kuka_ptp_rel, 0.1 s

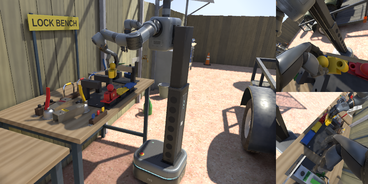R joints 53 42 -45 128 82 -94 -12, 410 -13 1213, 6 -30 -95, -14 94 -30, 78, tips 17 -1 124, 28 94 124, 6 94 124, -17 94 121. L joints -23 73 18 127 112 -98 -93, 307 354 1124, 1 0 -100, 51 86 1, 39, tips 18 -19 124, 26 -74 125, 6 -75 125, -14 -67 121. Torso joints 865. Base. Camera -618 1550 1437, 47 -82 -33, -86 -51 3

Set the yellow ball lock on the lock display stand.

L: PTP_REL {A1 1.37, A2 0.04, A3 -5.02, A4 1.73, A5 -2.70, A6 0.68, A7 -2.01}
L: GRIP(24.2)
